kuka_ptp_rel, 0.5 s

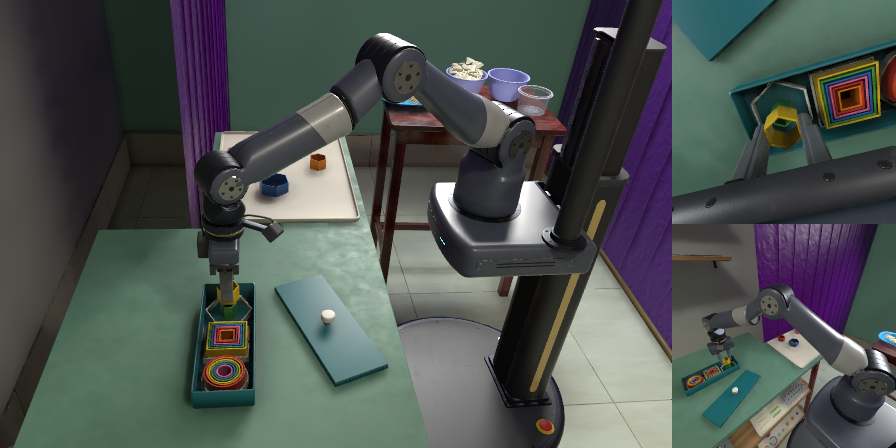R joints -25 64 44 0 72 25, 629 263 69, 0 0 -100, 1 100 0, 33. Torso joints 486. Base. Camera 581 1075 754, -14 -82 -56, -99 13 6

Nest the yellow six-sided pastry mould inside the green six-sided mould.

PTP_REL {A1 0.10, A2 0.15, A3 0.15, A4 -0.02, A5 -0.20, A6 0.40}
GRIP(24.2)
